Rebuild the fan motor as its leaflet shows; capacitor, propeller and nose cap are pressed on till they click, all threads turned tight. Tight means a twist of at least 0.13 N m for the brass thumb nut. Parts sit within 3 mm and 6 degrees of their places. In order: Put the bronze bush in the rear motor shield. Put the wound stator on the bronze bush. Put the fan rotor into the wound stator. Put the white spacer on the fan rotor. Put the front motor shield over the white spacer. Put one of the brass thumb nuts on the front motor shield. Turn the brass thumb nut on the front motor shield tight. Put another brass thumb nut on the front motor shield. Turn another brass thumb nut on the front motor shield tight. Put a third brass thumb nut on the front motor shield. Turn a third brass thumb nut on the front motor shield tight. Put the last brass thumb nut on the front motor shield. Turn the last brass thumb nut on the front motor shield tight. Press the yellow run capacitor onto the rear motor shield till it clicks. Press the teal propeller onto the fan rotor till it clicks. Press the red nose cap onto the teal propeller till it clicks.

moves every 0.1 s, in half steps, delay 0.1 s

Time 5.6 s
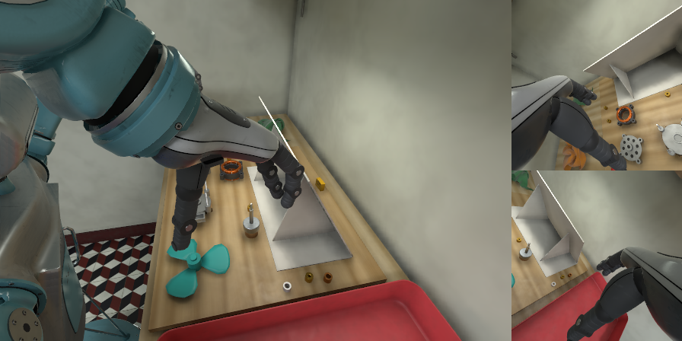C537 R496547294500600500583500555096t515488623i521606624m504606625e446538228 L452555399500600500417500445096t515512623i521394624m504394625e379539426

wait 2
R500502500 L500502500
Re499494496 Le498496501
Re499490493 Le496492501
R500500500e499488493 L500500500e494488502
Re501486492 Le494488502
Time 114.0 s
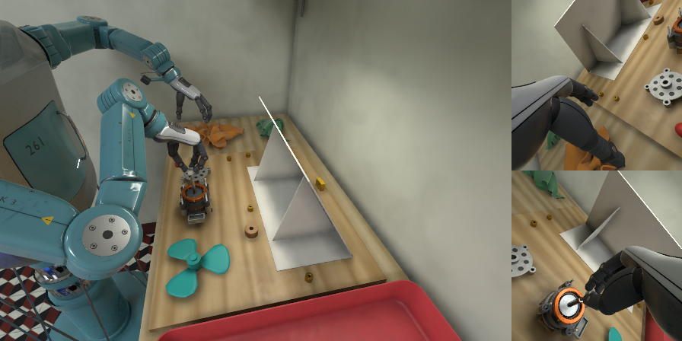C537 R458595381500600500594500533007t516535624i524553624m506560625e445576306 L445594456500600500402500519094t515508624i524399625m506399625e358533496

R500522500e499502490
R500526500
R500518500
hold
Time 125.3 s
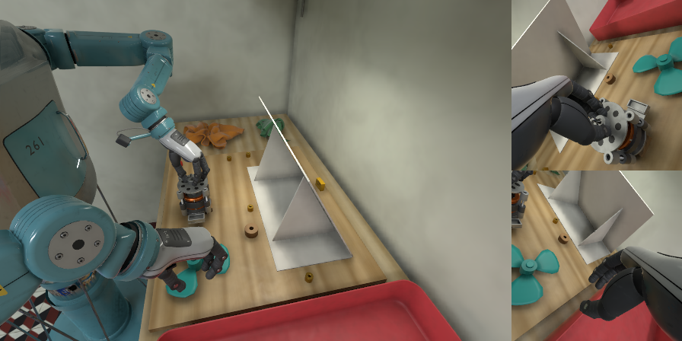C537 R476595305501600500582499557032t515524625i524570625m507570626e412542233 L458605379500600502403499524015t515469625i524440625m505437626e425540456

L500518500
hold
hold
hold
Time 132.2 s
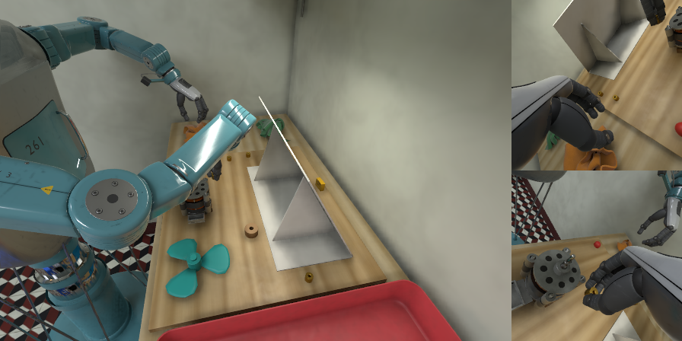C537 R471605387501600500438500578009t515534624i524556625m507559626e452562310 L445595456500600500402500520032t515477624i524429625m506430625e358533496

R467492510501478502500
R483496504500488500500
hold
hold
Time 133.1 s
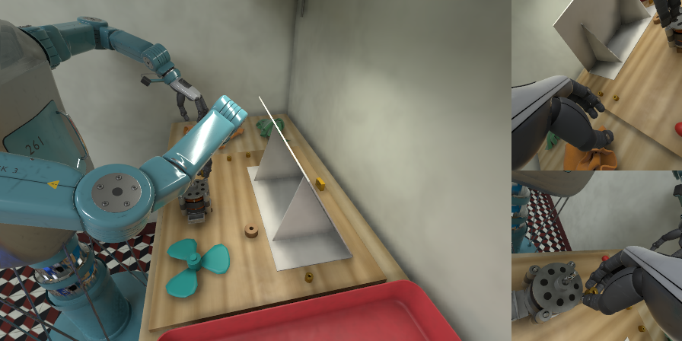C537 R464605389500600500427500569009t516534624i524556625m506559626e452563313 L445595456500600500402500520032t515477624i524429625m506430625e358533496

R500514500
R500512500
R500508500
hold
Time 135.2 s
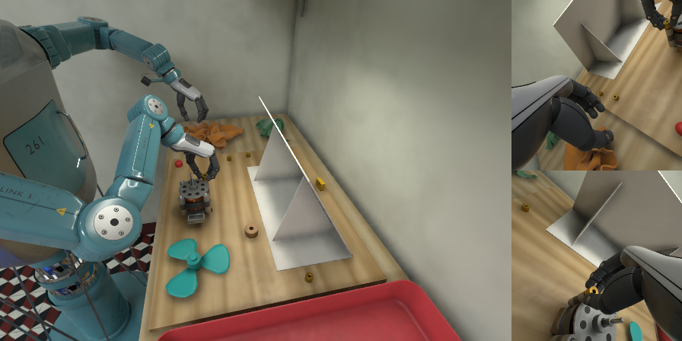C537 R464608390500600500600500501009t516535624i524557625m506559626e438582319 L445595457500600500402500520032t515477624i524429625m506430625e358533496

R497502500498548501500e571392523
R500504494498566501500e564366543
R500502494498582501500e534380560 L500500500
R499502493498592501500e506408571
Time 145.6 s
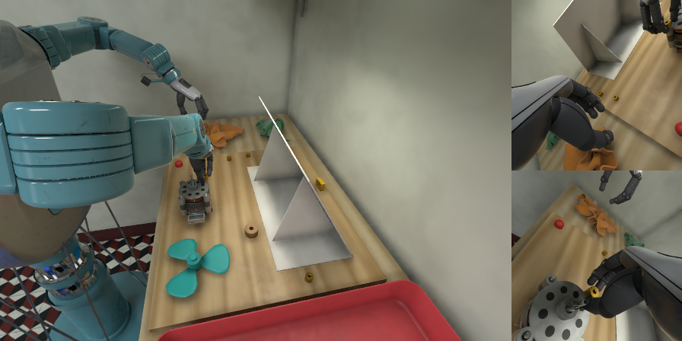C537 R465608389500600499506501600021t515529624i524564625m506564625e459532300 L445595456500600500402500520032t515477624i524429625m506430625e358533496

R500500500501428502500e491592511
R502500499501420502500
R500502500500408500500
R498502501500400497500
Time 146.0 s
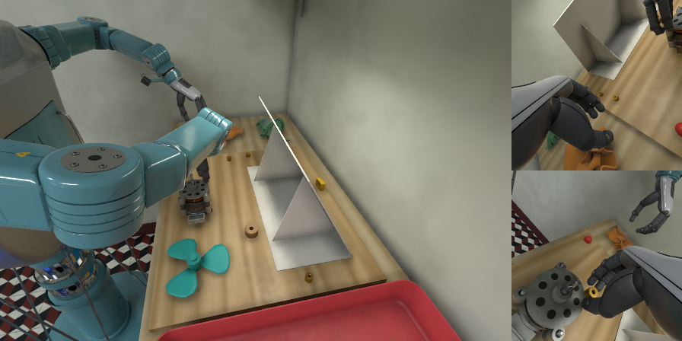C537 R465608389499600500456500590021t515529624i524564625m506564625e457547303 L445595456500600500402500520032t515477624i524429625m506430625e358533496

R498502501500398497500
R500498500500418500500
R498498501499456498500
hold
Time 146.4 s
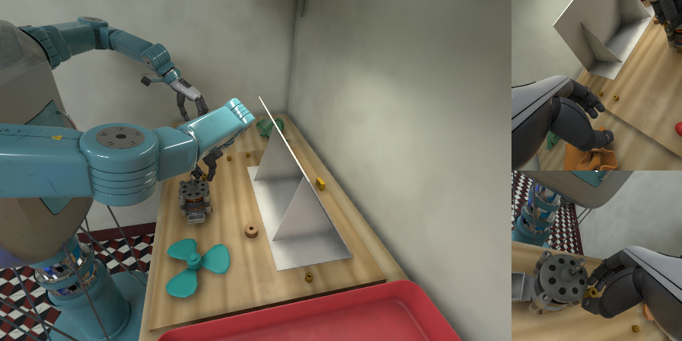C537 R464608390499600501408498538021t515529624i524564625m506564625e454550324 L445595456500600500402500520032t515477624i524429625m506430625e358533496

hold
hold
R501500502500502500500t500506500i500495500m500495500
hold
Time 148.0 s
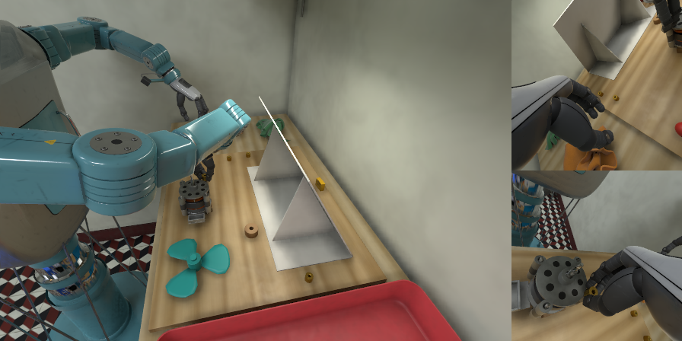C537 R465608389501600499427501568010t515533624i524557626m506557625e456549312 L445595456500600500402500520032t515477624i524429625m506430625e358533496

R502500499503594500500
R502500499503578500500e506450461
R500500500501568502500
R499502498500568500500e501488486
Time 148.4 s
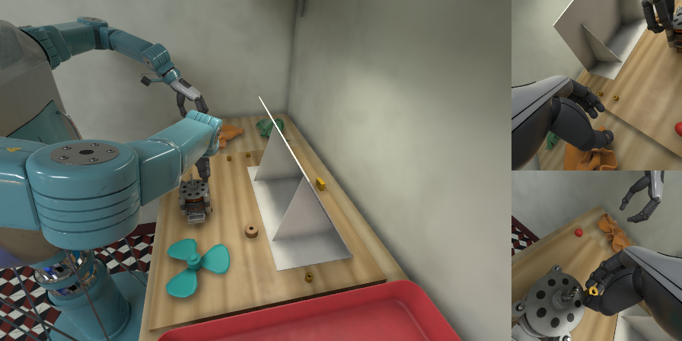C537 R465608389500600499487501599009t514533624i525557625m506557625e458542298 L445595456500600500402500520032t515477624i524429625m506430625e358533496

R499500498500572500500
R500500500501574502500
R500500500500584500500
R500500500500600500500t504511497
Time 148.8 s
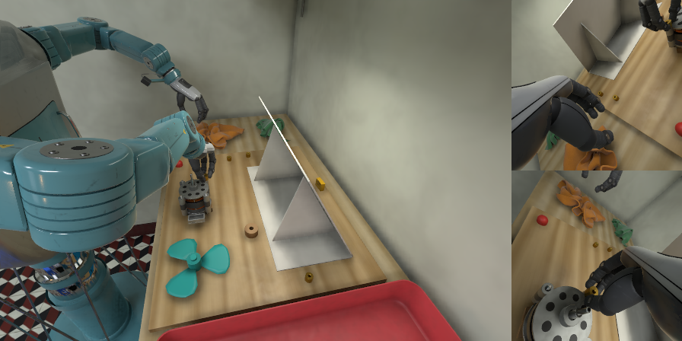C537 R465608389500600500537500593008t513534624i525557625m506558625e458542296 L445595456500600500402500520032t515477624i524429625m506430625e358533496

R501500502502610499500
R500500500500614500500e490536580
R500500500499614498500
R500500500499612498500
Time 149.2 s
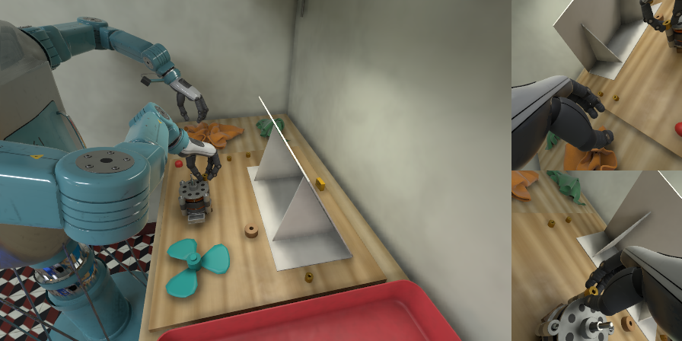C537 R465608389499600501591500541009t514534624i525557625m506557625e457550307 L445595456500600500402500520032t515477624i524429625m506430625e358533496

R500500500497612500500e472524599
R500500500498614501500e468510597
R499500498497614500500e470488593
R499500498497612500500e473460587
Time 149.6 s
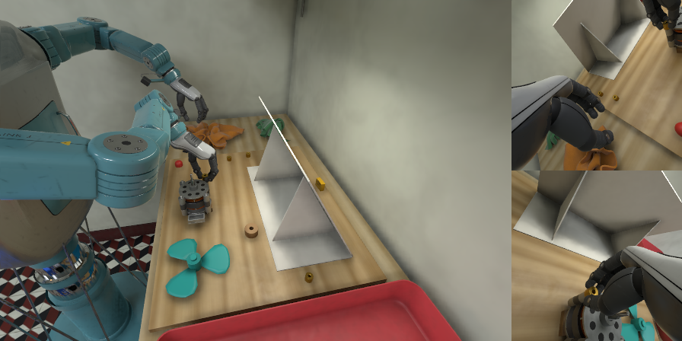C537 R465608389500600501587501451009t514533624i525556625m506557625e450555332 L445595456500600500402500520032t515477624i524429625m506430625e358533496

R499500498497584500500e479460564
R499498498500540500500
hold
hold
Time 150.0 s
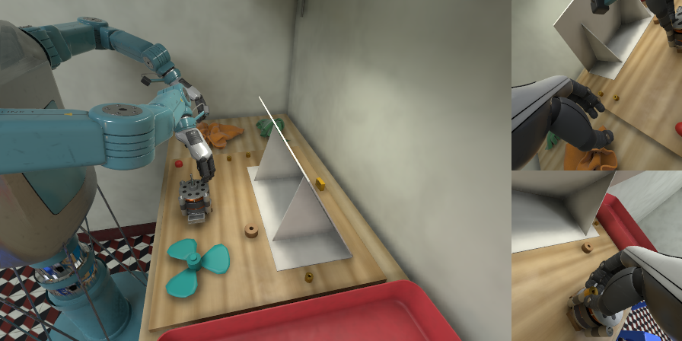C537 R465608389500600500554500416009t514533624i525556625m506557625e447550340 L445595456500600500402500520032t515477624i524429625m506430625e358533496

Rt504511496i498494498
Rt502506498i499497499m500497499
R500500500500496500500t499500500i500500499m500501500
Rt499499500i500501500
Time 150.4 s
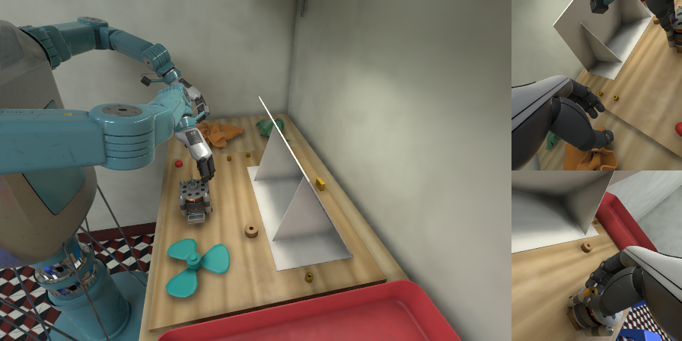C537 R465608389500600500554500416009t515533624i524557625m506557625e447550340 L445595456500600500402500520032t515477624i524429625m506430625e358533496

R500500500500490500500t500499500i500502500m500502500
R500500500500456500500t500498500i500502500m500502500
R500500500500420500500t500497500i500503500m500504500
R500500500500404500500t500496500i500504500m500505500e532496433
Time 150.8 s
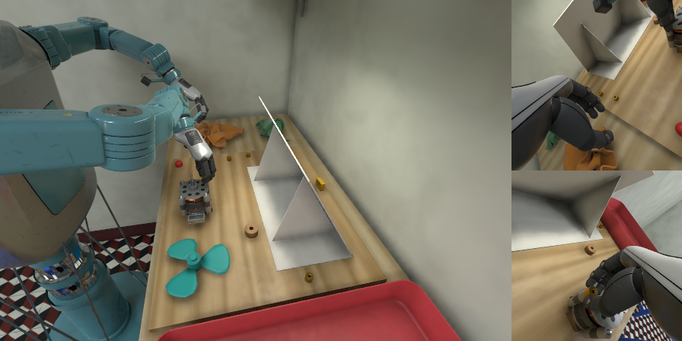C537 R465608389500600500566500425013t514531624i525559625m506559625e448549337 L445595456500600500402500520032t515477624i524429625m506430625e358533496

R500500500500400500500t500498500
R500500500500400500500t501500500e528490420
R500500500500400500500i499502500
R500500500500400500500m501501500
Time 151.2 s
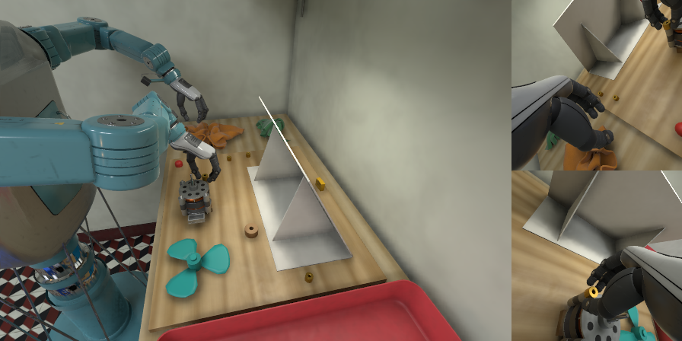C537 R465608389500600500599500489021t514528624i525563625m506564625e455547322 L445595456500600500402500520032t515477624i524429625m506430625e358533496

R500500500501400502500
R500500500500400503500e510470420
R502500499501400502500
R502500499501404502500e503460452
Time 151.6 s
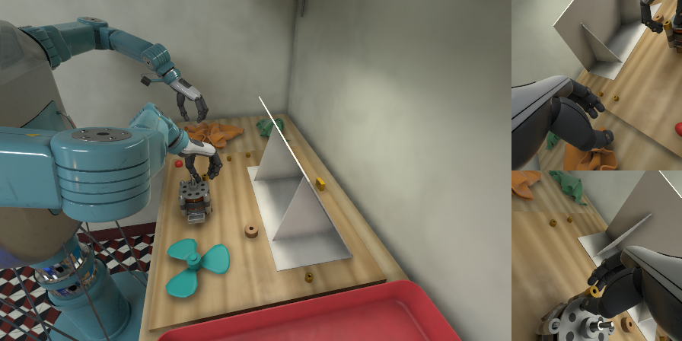C537 R465609389500600499581500559021t515529624i524564625m506565625e458542305 L445595456500600500402500520032t515477624i524429625m506430625e358533496

R502500499501410502500
R503500500501422502500
R504498502501436502500
R505498503500442500500
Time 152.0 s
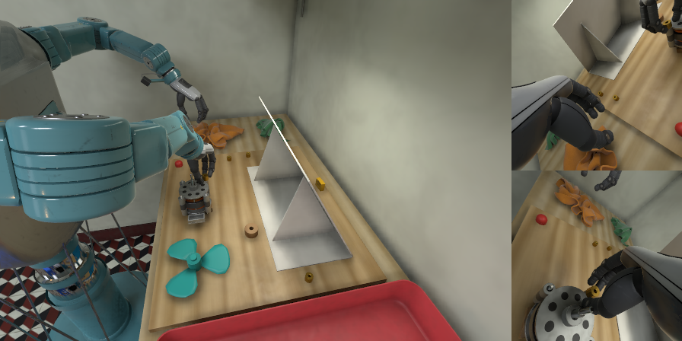C537 R464609389500600499526500596021t515529624i524564625m507565625e459533298 L445595456500600500402500520032t515477624i524429625m506430625e358533496

R504498505500442500500e498542501
R503500503500434500500e495584497
R500502497501426502500e491596514
R499502498501418502500
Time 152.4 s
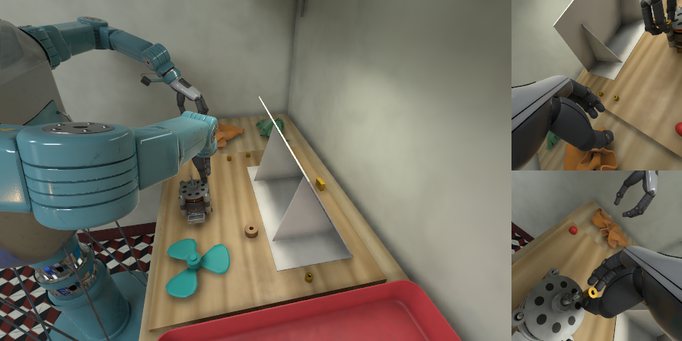C537 R465608389500600500475501597021t515529624i524564625m507565625e458545300 L445595456500600500402500520032t515477624i524429625m506430625e358533496

R500500500500408500500
R500500503499402498500
R498500501499398498500
R498500501500420500500
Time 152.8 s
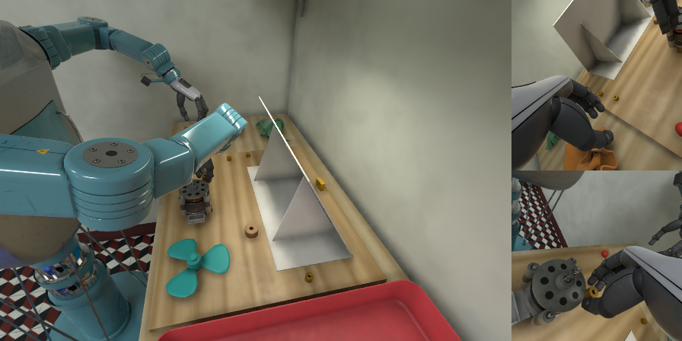C537 R465608389499600500426500567021t515529624i524564625m507565625e456550313 L445595456500600500402500520032t515477624i524429625m506430625e358533496

R500500500499460498500
R502500499
hold
hold
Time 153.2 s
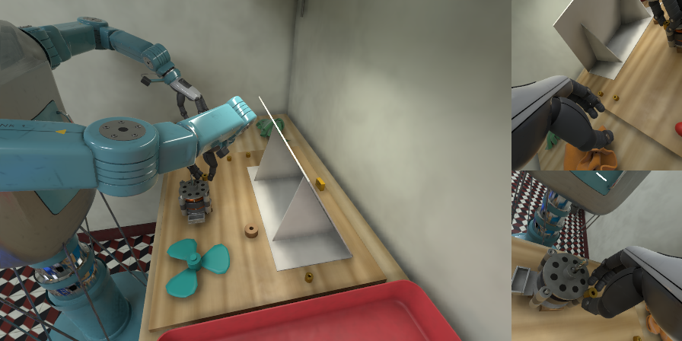C537 R465608389499600500407499536021t515529624i524564625m507565625e453550325 L445595456500600500402500520032t515477624i524429625m506430625e358533496

Rt500505500i500496500m500495500
R501500502500502500500
R500500500500504500500t500505500m500495500
Rt500500499i500496500m500495500
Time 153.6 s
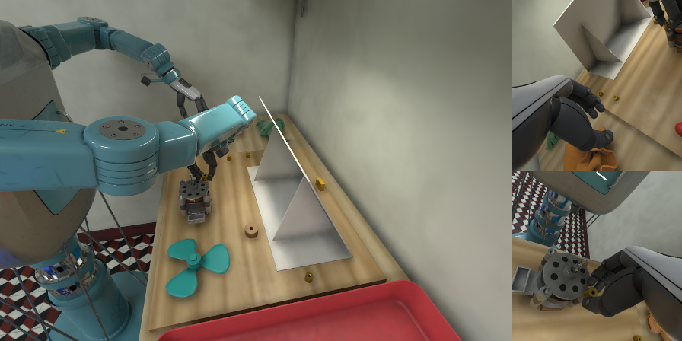C537 R465608389500600500407500537016t515531625i524562625m507561625e453550325 L445595456500600500402500520032t515477624i524429625m506430625e358533496

R500500500500502500500t500499500i500496501m500495500
R500500500500504500500m500499500
Ri500495500
Ri500493499
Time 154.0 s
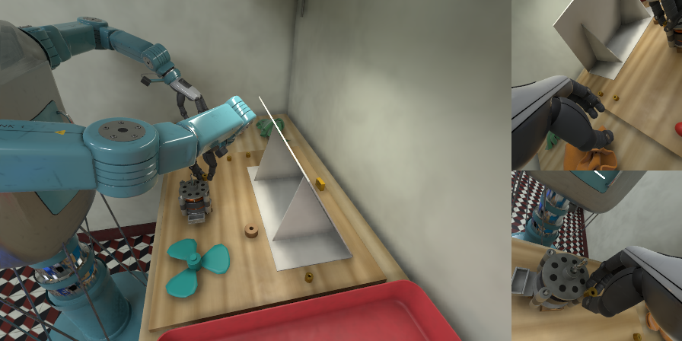C537 R465608390500600500408500539013t515530625i524558626m507558626e454550324 L445595456500600500402500520032t515477624i524429625m506430625e358533496

R500502500500502500500t500505499i499497499m500497499
R500502500500512500500t501510498i499496498m500494498
R503502500500548500500t501514496i498494497m499493497e514498443
R503500500500588500500
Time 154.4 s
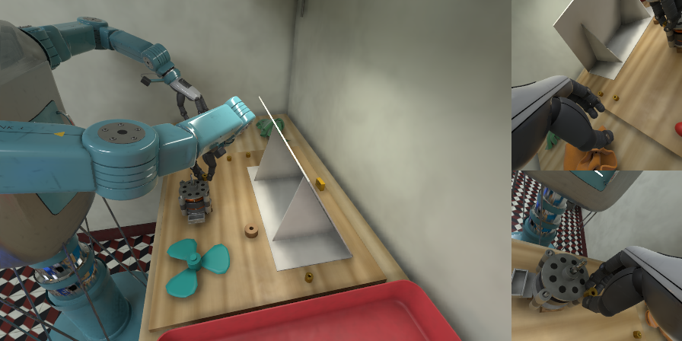C537 R465608389500600500410500543010t515531625i524556626m507557625e454550323 L445595456500600500402500520032t515477624i524429625m506430625e358533496

R502500499502606499500t501510497i498494498m499495498
R502500499502606499500t501511497i498493498e512470407
R502500499500592500500t502512496i498492497m500494497
R502500499501578502500
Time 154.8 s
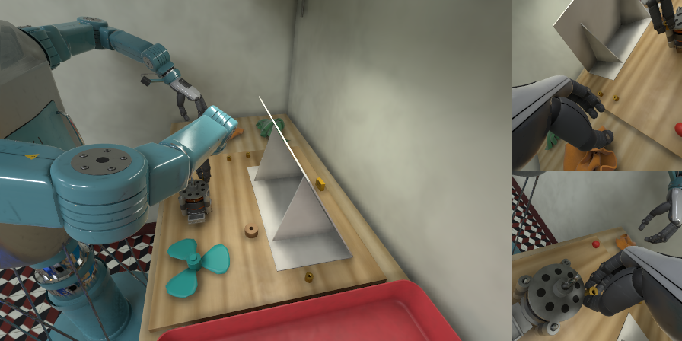C537 R465608389501600499458501591009t514533624i524556626m506557625e457547302 L445595456500600500402500520032t515477624i524429625m506430625e358533496

R502500499503570500500
R499500498502568499500e501484483
R499500498500572500500
R500500500500574500500
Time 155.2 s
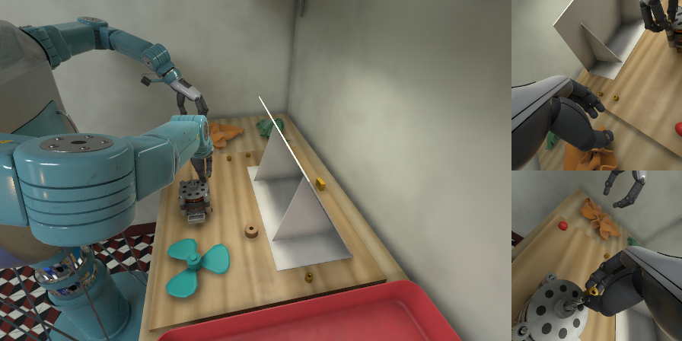C537 R465609389500600500511500599008t514533624i524556626m506557625e458540296 L445595456500600500402500520032t515477624i524429625m506430625e358533496

R500500500500584500500
R500500500500600500500
R500500500500610500500
R500500500500612497500e490534580
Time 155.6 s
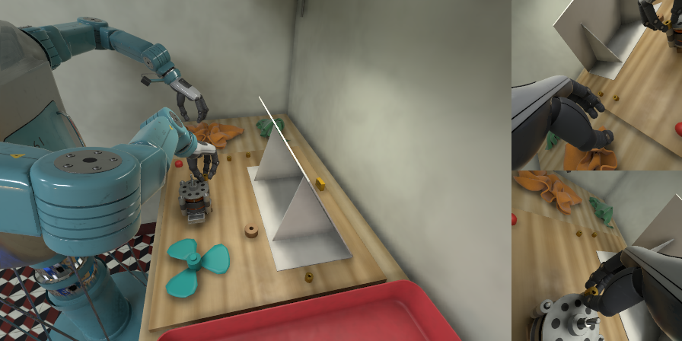C537 R465609389499600500567501574008t514533624i524556626m506557625e458547299 L445595456500600500402500520032t515477624i524429625m506430625e358533496

R500500500499614498500
R500500500499614498500
R499500498499612498500e472524599
R499500498497612500500e468510597
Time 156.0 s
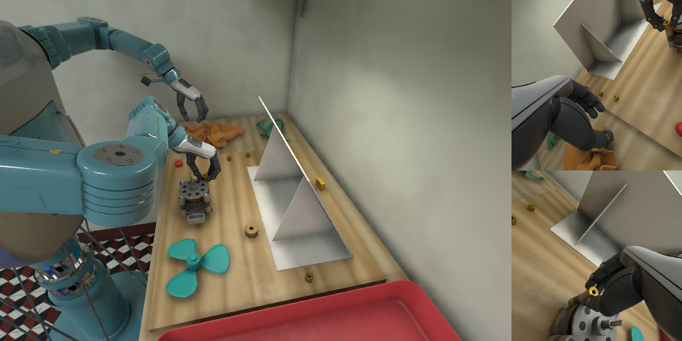C537 R465609389499600501600501501009t514533624i524556625m506557625e454555317 L445595456500600500402500520032t515477624i524429625m506430625e358533496

R497500500497612500500e468488594
R497500500497612500500e473460590
R497498500499584498500e480458565
R497498500499540498500
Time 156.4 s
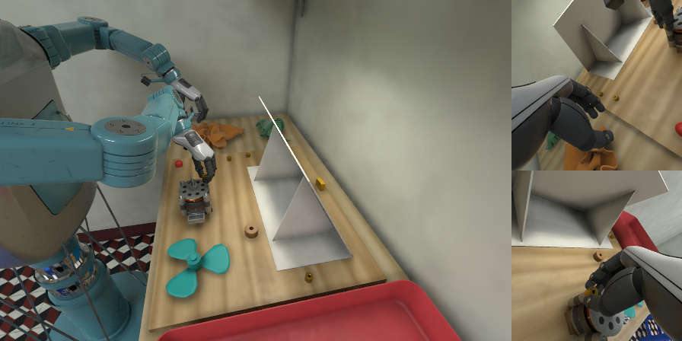C537 R465609389500600500568501427008t514533624i524556625m506557625e448552336 L445595456500600500402500520032t515477624i524429625m506430625e359533496

hold
hold
Ri498493498
R498498501500496500500t501506499i499497499m500497499
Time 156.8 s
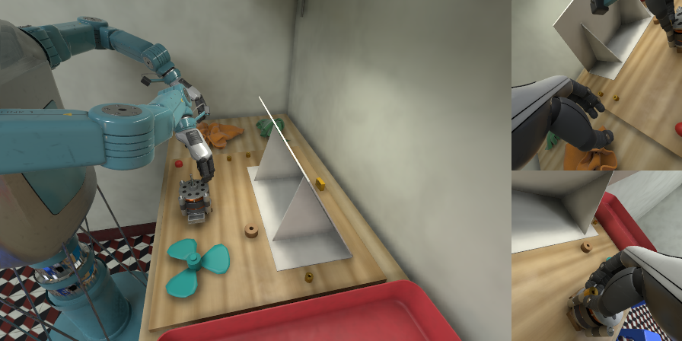C537 R465609389500600500554500416008t515533624i524556625m506557625e447550340 L445595456500600500402500520032t515477624i524429625m506430625e358533496

Rt500499500i500500499m500501500
R500500500501496502500i500501500
R500500500500490500500t500498500i500501500m500502500
R500500500500456500500t500498500i500502500m500502500
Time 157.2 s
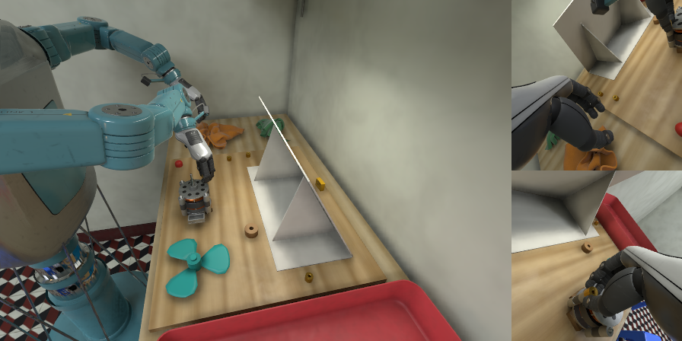C537 R465609389500600500555500417011t515532624i524557626m506558625e447550340 L445595456500600500402500520032t515477624i524429625m506430625e358533496

R500500500500420500500t500497500i500503500m500503500
R502500499500402500500i500504500m500504500e533496431
R500500500500400500500t500499500i500503500
R500500500500400500500i500504500m500503500e528492420
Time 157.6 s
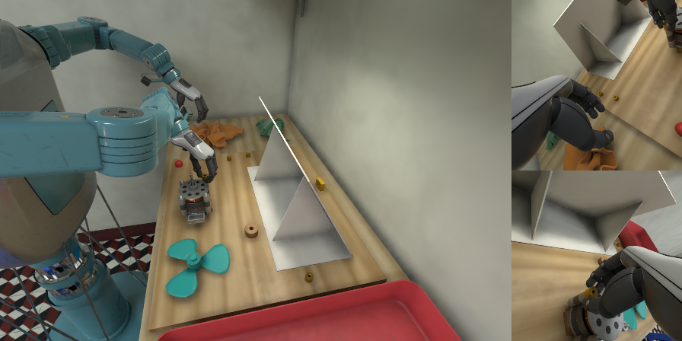C537 R465609389500600500588500453017t515529624i524561626m506561625e452548330 L445595456500600500402500520032t515477624i524429625m506430625e358533496

R500498500500400500500
R500500500498400501500i499502500
R502500499500400503500m500501500e514472416
R502500499501400502500
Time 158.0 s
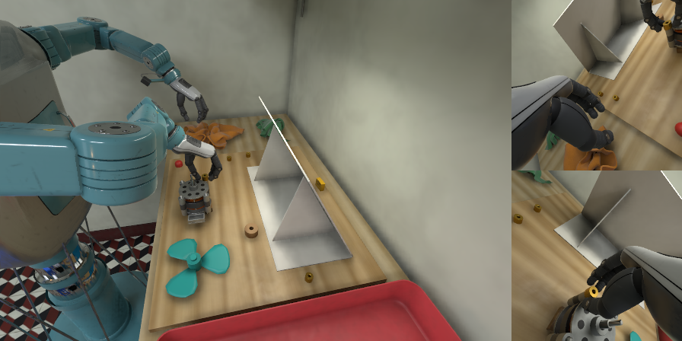C537 R465609390500600499594500535021t515529624i524564626m506564625e458543309 L445595456500600500402500520032t515477624i524429625m506430625e358533496

R500500500501400502500e506468434
R500502500501406502500
R503500500500410503500
R503500500501422502500
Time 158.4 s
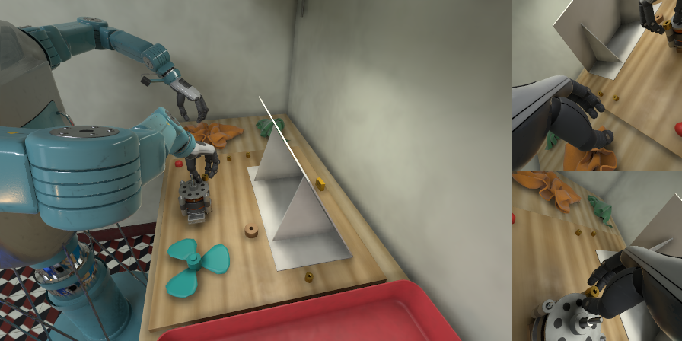C537 R464609389501600499554500584021t515529624i523564626m506565625e459538300 L445595456500600500402500520032t515477624i524429625m506430625e358533496

R504498502501436502500
R504498502501444502500
R504500502501444502500e499532498
R503500500500436500500e496576498
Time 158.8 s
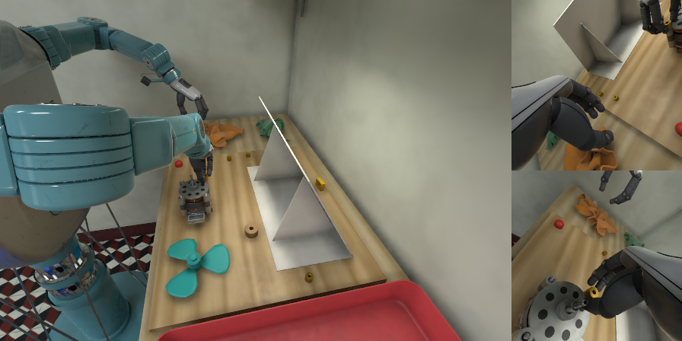C537 R465608389500600499506501600021t515529624i523564626m506565625e459532299 L445595456500600500402500520032t515477624i524429625m506430625e358533496

R500500500500428500500e491592514
R500502500500420500500
R500502500500408500500
R498500501500400500500
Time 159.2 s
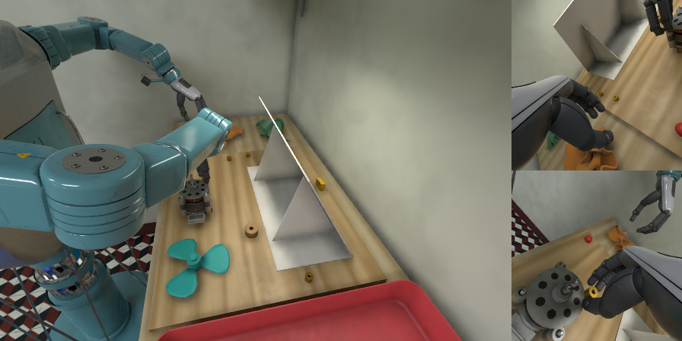C537 R465609389500600500456500590021t515529624i523564626m506565625e457548303 L445595456500600500402500520032t515477624i524429625m506430625e358533496

R498500501500398500500
R500500500502418499500
R500500500499456498500
hold
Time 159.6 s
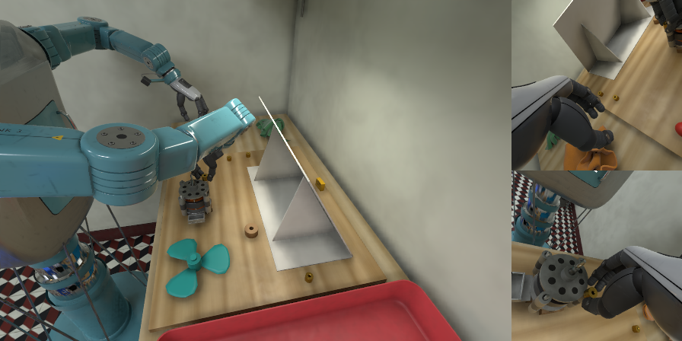C537 R465608390499600501409498542021t515529624i523564626m506565625e454550323 L445595456500600500402500520032t515477624i524429625m506430625e358533496

hold
hold
Rt500505500i500494500m500495500
R501500502502502499500
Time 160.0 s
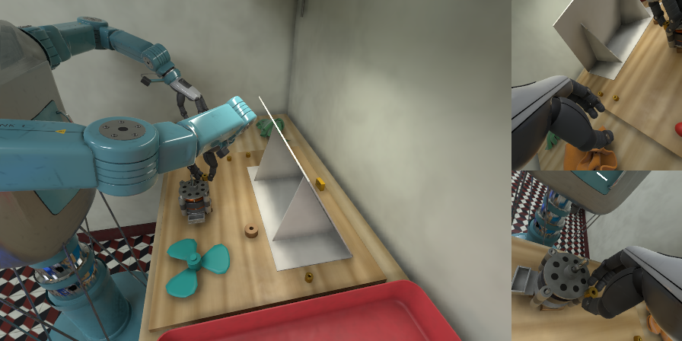C537 R465609389499600500407499536021t515529624i523564626m506565625e453550325 L445595456500600500402500520032t515477624i524429625m506430625e358533496

R500500500502504499500i500494500m500495500
R500500500500504500500t500499500i500493500m500495500
Ri500499499m500495500
R500500500500502500500i500499499m500495500
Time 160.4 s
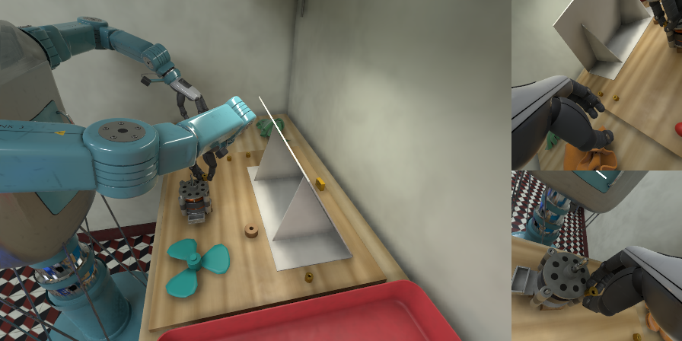C537 R465608389500600500407500538013t515532625i524559626m506559625e454550324 L445595456500600500402500520032t515477624i524429625m506430625e358533496

R500500500500504500500t501504499i499495498m500499499
Rt501510498i499493499m500498498
R502500499500502500500t501511497i499491498m500496497
R502500499500510500500
